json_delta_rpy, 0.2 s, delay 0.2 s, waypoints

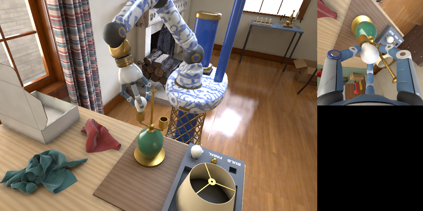R 500 -79 290, -4 37 -93, -8 93 37, 48, tips 0 -32 146, 28 16 147, -28 16 146. Base. Camera 1039 201 704, -76 -29 -58, -40 91 7

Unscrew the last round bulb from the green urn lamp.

{"arm": {"position": {"x": -0.2, "y": -0.8, "z": 0.6}, "rotation": {"roll": 0.0, "pitch": 0.0, "yaw": -29.0}, "grip": 0.35, "thumb": {"thumb_x": 0.0, "thumb_y": -1.0, "thumb_z": 0.0}, "index": {"index_x": 0.2, "index_y": 0.0, "index_z": -0.1}, "middle": {"middle_x": -0.8, "middle_y": 0.9, "middle_z": 0.0}}}
